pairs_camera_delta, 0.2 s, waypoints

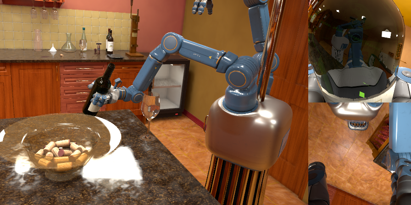R 241 -444 1405, -9 94 33, -57 23 -79, 115, tips 0 -72 116, 15 70 117, -15 70 117. L -268 -44 1310, -80 -1 -60, -40 -74 54, 47, tips 0 36 114, 15 -33 117, -15 -33 117. Camera 576, 9 -94 -33

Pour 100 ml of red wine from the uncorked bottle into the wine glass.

R: position x=+2 y=+0 z=+0 rotation rx=+0.0 ry=+0.0 rz=+0.1 | L: position x=+31 y=+0 z=-21 rotation rx=+11.8 ry=-10.4 rz=+5.9 grip=-14 thumb thumb_x=+0 thumb_y=-21 thumb_z=-9 index index_x=+0 index_y=+19 index_z=-7 middle middle_x=+0 middle_y=+19 middle_z=-7
